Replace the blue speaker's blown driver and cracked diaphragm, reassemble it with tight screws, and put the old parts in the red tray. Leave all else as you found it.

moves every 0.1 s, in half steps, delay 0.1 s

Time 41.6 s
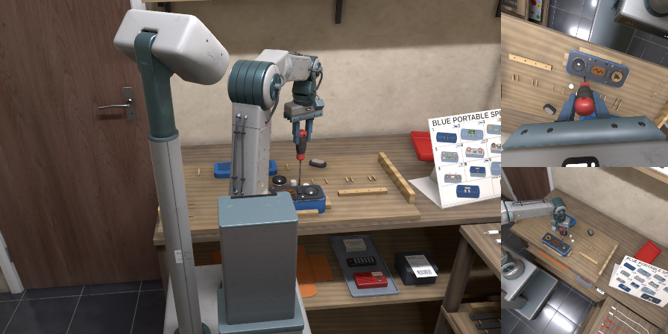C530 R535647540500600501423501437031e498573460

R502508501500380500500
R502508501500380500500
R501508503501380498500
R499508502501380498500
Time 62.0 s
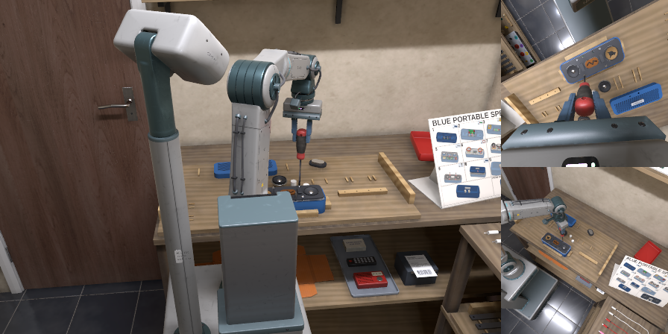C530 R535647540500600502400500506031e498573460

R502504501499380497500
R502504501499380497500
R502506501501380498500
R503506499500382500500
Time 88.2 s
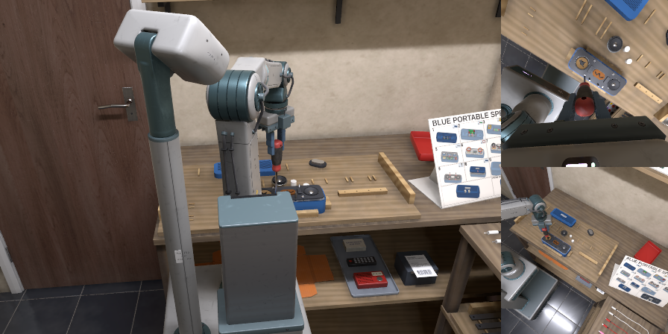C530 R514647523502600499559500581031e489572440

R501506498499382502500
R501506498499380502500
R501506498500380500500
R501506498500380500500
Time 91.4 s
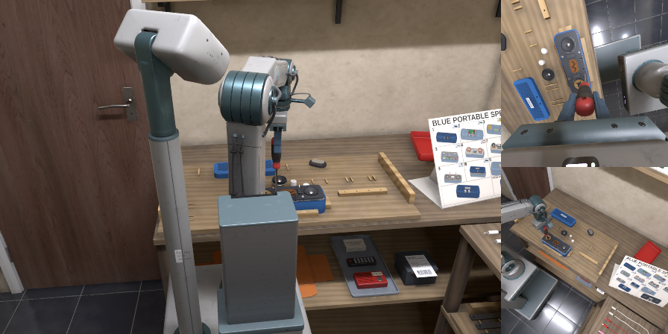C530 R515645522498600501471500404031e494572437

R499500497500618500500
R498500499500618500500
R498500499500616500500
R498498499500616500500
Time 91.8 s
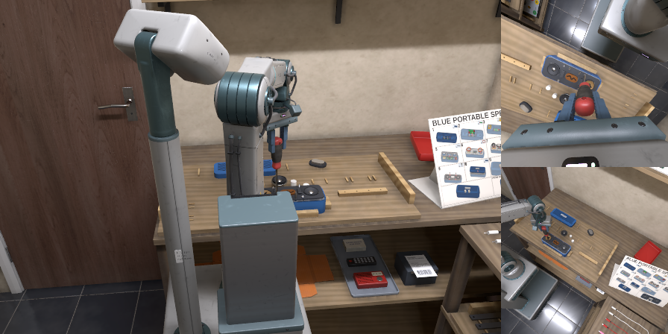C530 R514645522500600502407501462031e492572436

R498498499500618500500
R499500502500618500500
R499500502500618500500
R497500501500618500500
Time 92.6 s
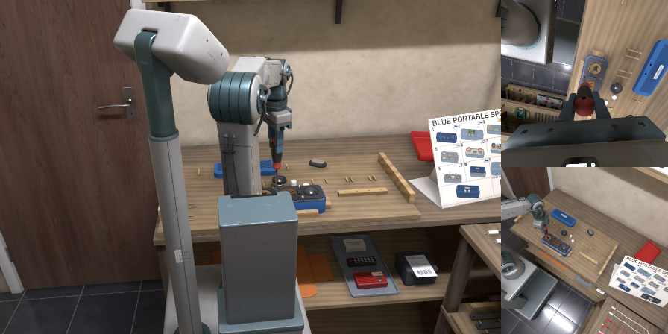C530 R514645522502600500470501595031e490572438

R501498503500618500500
R501500503500618500500
R501502503501608498500
R502510501501568498500
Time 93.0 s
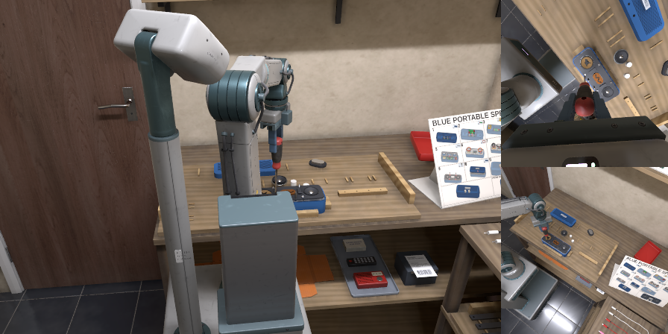C530 R514645523501600498555501584031e489572440

R500518500500516500500
R500514500500456500500
R499506497500408500500
R499506497500386500500
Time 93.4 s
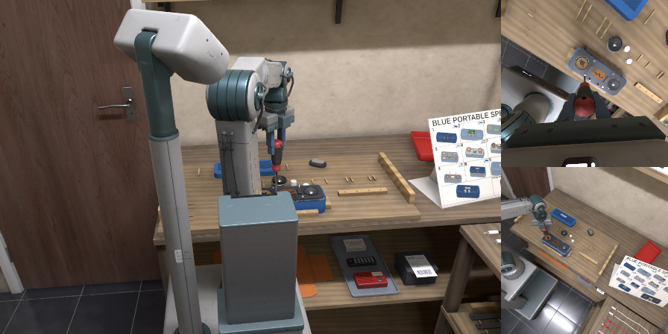C530 R514647523501600498560500580031e489572440

R499506497500380500500
R501506498499380502500
R501504498497380501500
R501506498498380499500
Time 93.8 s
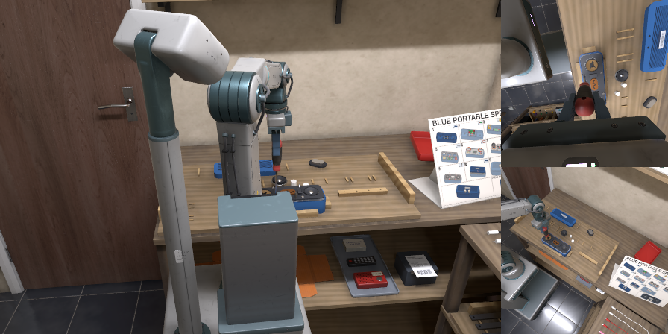C530 R514647522502600500477500597031e490572438

R502506497500382500500
R504506498500382500500
R503504499498380499500
R503504499498380499500
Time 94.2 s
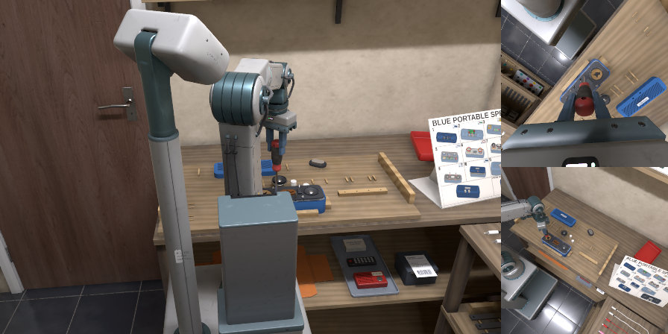C530 R514647522501600502410500544031e492572437

R503504499498380499500
R503504499500380500500
R503504499498382499500
R502504501499382497500
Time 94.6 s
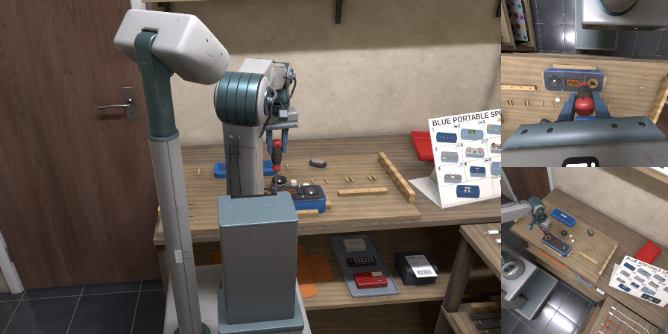C530 R514647522499600502409500458031e493572436

R502504501501380498500
R503504502500380500500
R502504504500380500500e502500508
R501504503501380498500
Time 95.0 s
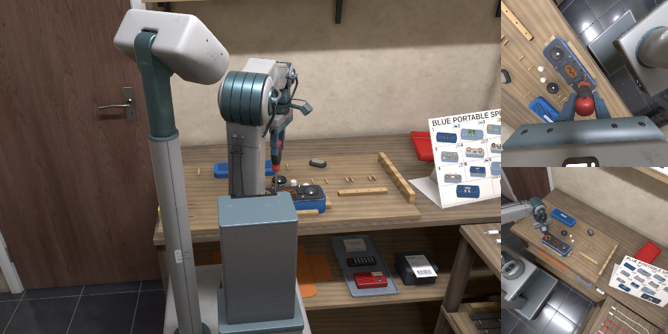C530 R515647522498600501464501407031e495572437

R499504502501382498500
R499504502501382498500
R501504503500388500500
R502504501500428500500
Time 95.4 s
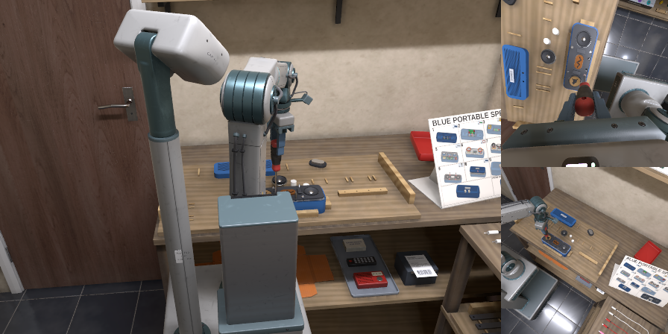C530 R514647523498600499549501413031e496572438

hold
hold
R500504500501498498500
hold
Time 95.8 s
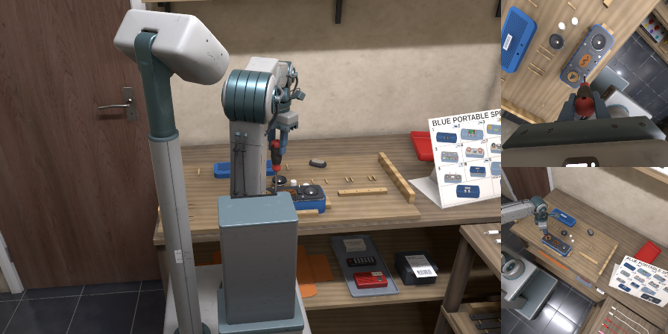C530 R514647523498600499573501432031e496572439

R500494500
R500486500500508500500
R500486500500548500500
R501494498500592500500
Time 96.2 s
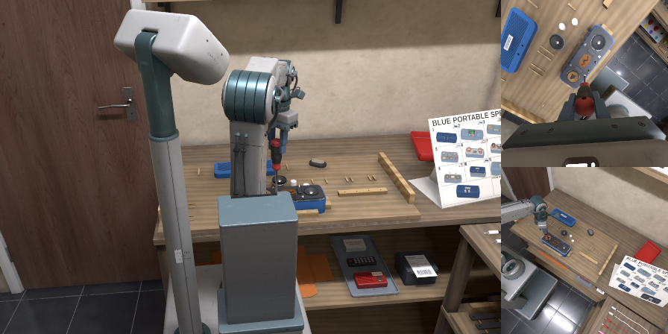C530 R514645523498600499569501427031e496572438

R501498498500614500500
R501498498500616500500
R501500498498616499500
R499500497498618499500
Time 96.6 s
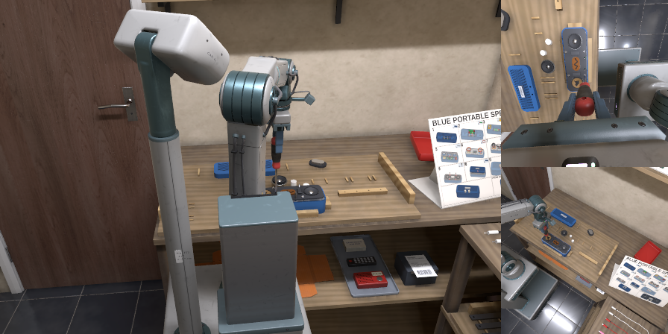C530 R515645523498600501503501400031e495572437

R499500497500618500500
R499498497500618500500
R498500499500618500500
R498500499500616500500
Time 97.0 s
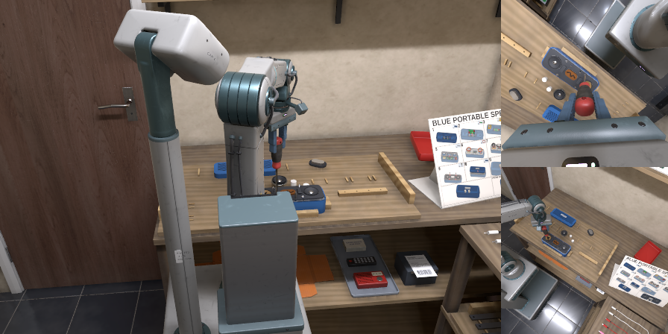C530 R515645522500600502418501443031e493572436

R498500499500616500500
R498500499500618500500
R497500501500618500500
R497500501500618500500
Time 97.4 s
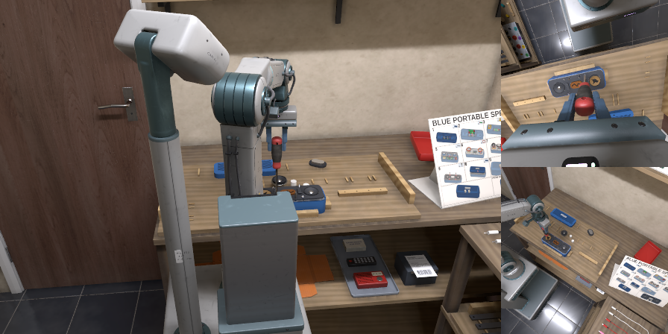C530 R514645522501600502404501527031e491572436

R499498502500618500500
R499500502500616500500
R499500502500616500500
R499500502500618500500
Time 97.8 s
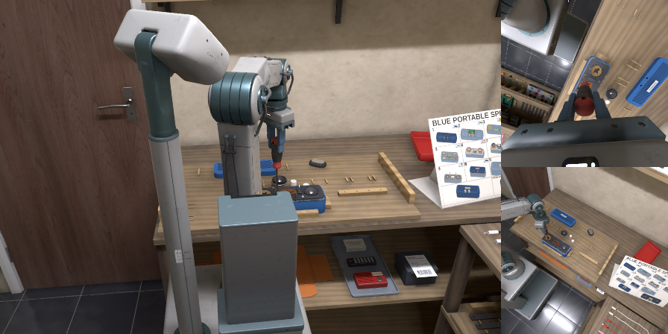C530 R514645522502600500450501586031e490572438

R499498502500618500500
R499498502500618500500
R501500503501618498500
R501502503501608498500
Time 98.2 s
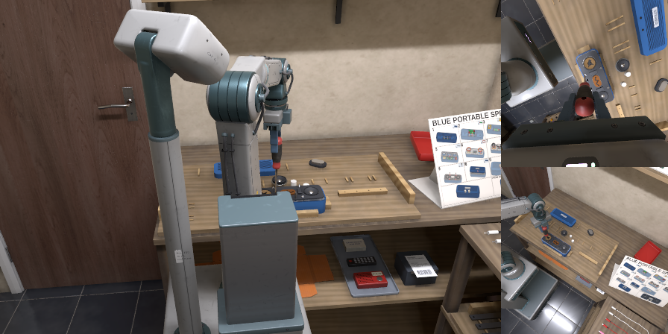C530 R514645522501600498545501589031e489572440

R502510501500568500500
R500518500500516500500
R500514500500454500500
R499506497500408500500
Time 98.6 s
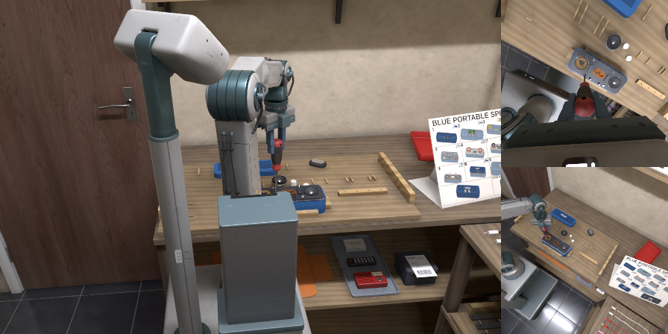C530 R514647523501600498573500569031e489572440

R499506497500386500500
R501506498500382500500
R501506498499382502500
R501506498497380501500
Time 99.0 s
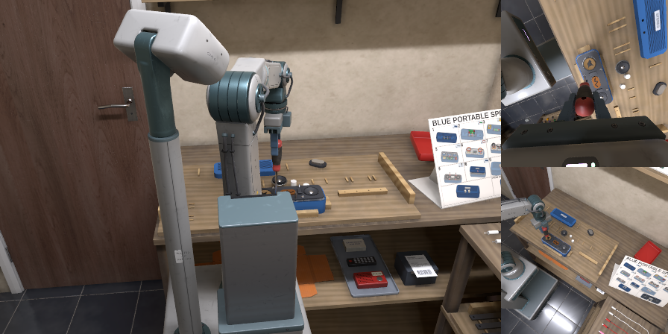C530 R514647522502600500499500600031e490572438

R501506498500380500500
R502506497500380500500
R501506498500382500500
R503506499498382499500
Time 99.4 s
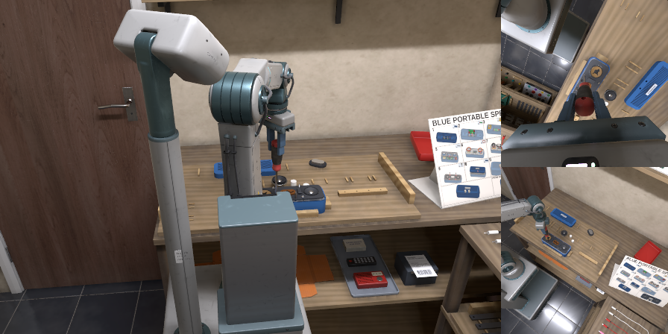C530 R514647522501600502429500570031e491572437

R503506499498380499500
R503506499498380499500e502500501
R503506499500380500500
R503506499500382500500
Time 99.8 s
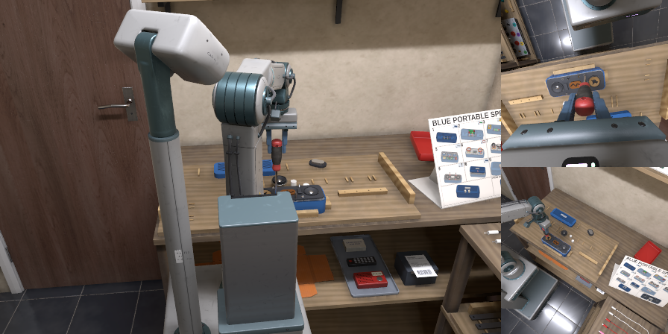C530 R514647522500600502401500490031e492572437

R502506501498382499500
R502506501499380497500
R502506501501380498500
R503506502500380500500
